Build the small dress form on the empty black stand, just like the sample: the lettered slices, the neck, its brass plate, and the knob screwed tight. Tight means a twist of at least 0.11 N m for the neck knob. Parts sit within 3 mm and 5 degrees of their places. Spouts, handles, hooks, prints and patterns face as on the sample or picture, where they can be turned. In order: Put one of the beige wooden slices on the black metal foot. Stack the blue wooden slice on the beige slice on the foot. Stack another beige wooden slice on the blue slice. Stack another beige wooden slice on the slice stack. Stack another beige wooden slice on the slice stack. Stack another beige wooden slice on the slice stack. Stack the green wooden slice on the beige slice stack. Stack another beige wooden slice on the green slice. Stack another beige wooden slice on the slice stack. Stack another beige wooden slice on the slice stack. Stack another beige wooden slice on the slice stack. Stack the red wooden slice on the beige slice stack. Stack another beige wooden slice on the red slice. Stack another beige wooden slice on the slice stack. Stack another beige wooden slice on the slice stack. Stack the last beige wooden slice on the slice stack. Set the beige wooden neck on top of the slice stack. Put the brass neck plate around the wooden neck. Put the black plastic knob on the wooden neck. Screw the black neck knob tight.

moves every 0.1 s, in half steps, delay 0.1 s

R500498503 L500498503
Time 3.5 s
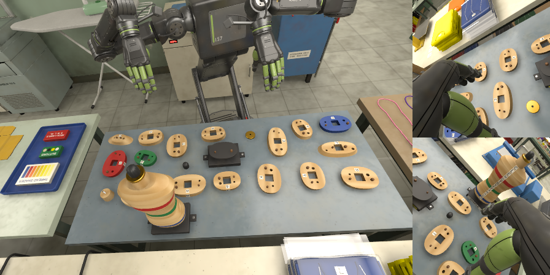C552 R439604398500600500527501404096t515488623i521606624m504606625r487607622l472604602e380600452 L535615398499600500473500596096t515512623i521394624m504394625r487393622l472396602e602578440

R502498504
R507502505503498500500
R513508509507496497500
R522514513510496492500
R529520518515494489500
R537524524519494487500
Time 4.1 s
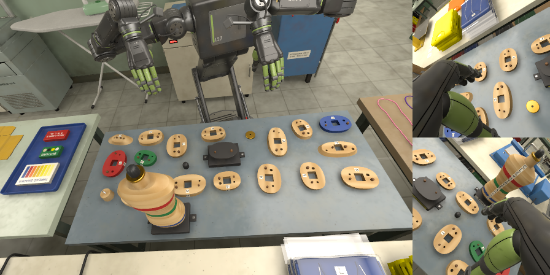C552 R443607401504600509531507405096t515488623i521606624m504606625r487607622l472604602e380600452 L535615398500600500473500596096t515512623i521394624m504394625r487393622l472396602e602578440

R547524528524494480500
R558518528528494471500
R566508524527498461500
R572494519526502455500
R575480515528506449500e505512493
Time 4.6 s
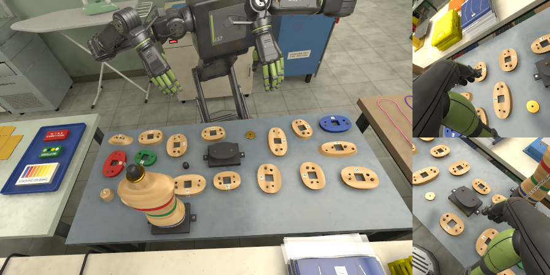C552 R458611407528591531538519409096t515488623i521606624m504606625r487607622l472604602e380600452 L535615398500600500473500596096t515512623i521394624m504394625r487393622l472396602e602578440

R575466511532510444500e503522492
R574454505535514439500
R570444500542518437500
R563434490549520434500e506516492
R554428479557524432500
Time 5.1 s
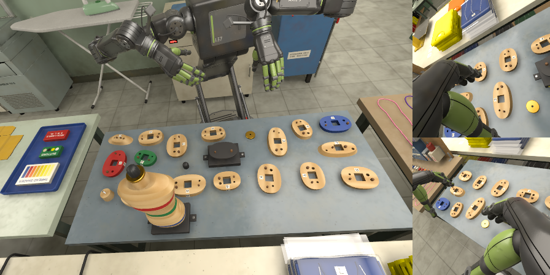C552 R481597409577540550540531414096t515488623i521606624m504606625r487607622l472604602e380602450 L535615398500600500473500596096t515512623i521394624m504394625r487393622l472396602e602578440

R541424463564526430500
R526424445569530429500
R511430428574532429500e508518489
R495446409580534431500e508510489
R478466392583536433500e504506491
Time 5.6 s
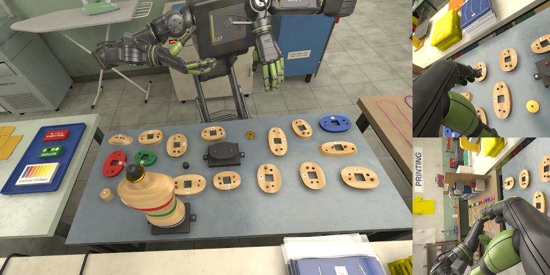C552 R487575391587455523547557432096t515488623i521606624m504606625r487607622l472604602e382607447 L535615398500600500473500596096t515512623i521394624m504394625r487393622l472396602e602577440

R463492382587538434500e504508491
R452522376591540436500e505508489
R450538390593534436500
R462524429591520436500
R477494470584504432500
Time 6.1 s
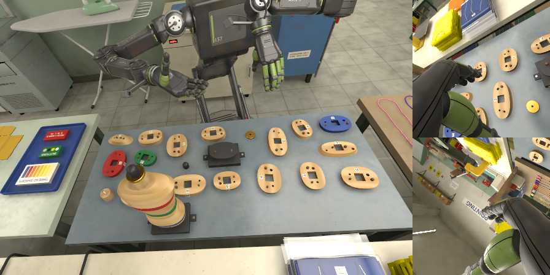C552 R475578359547427451568566467096t515488623i521606624m504606625r487607622l472604602e384609445 L535615398500600500473500596096t515512623i521394624m504394625r487393622l472396602e602578440

R487472494581498425500
R492474504584494422500
R499484512583492423500 L503498502
R505498513586492426500
R503518509590500431500
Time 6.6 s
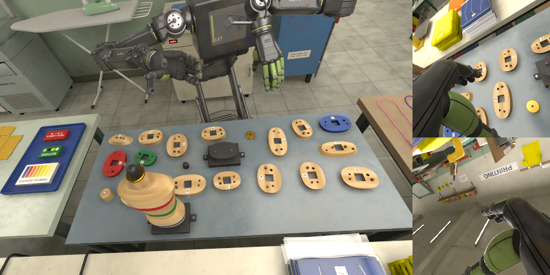C552 R471576356510475404599507508096t515488623i521606624m504606625r487607622l472604602e384605443 L535615398500600500473500596096t515512623i521394624m504394625r487393622l472396602e602578440

R495542504590510441500e505498489
R492558501587520449500e505500486
R490564508581524457500e509498484
R491564516577526463500e510500482
R493558527572526467500e508498486
